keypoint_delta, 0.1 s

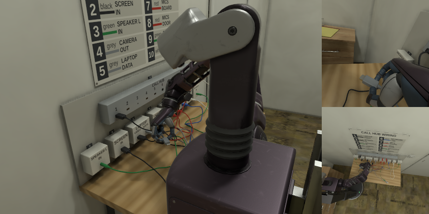R -6 429 699, 18 90 -41, -92 0 -39, 5, tips 15 26 91, 15 51 92, 5 37 53, -8 35 48, -18 34 43. Base. Camera 1422, -2 40 92, 100 5 0

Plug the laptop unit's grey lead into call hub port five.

R500482500495499498505499502t503524484i505478483m500500500r499501499l500500500 B500500500
